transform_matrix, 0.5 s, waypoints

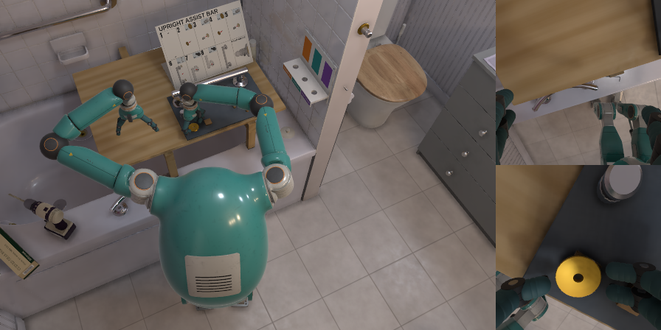R 514 83 824, 0 1 -100, 83 -55 0, 50, tips 0 -34 131, 12 33 132, -12 33 132. L 398 292 973, 0 0 -100, 1 -100 0, 126, tips 0 75 145, 12 -74 147, -12 -74 147. Base. Camera -623 -63 2329, 52 -5 -85, -6 -100 2
right matrix: 0.551 0.835 0.004 0.514 0.835 -0.551 0.006 0.083 0.007 0.000 -1.000 0.824; gripper: 0.050; thumb: 0.000 -0.034 0.131; index: 0.012 0.033 0.132; middle: -0.012 0.033 0.132
left matrix: 1.000 0.007 0.000 0.398 0.007 -1.000 -0.004 0.292 0.000 0.004 -1.000 0.973; gripper: 0.126; thumb: 0.000 0.075 0.145; index: 0.012 -0.074 0.147; middle: -0.012 -0.074 0.147
base: 0.000 0.000 0.000

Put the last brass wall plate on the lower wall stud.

right matrix: 0.554 0.833 0.004 0.514 0.833 -0.554 0.007 0.083 0.008 0.000 -1.000 0.815; gripper: 0.048; thumb: 0.000 -0.032 0.131; index: 0.012 0.030 0.131; middle: -0.012 0.031 0.131
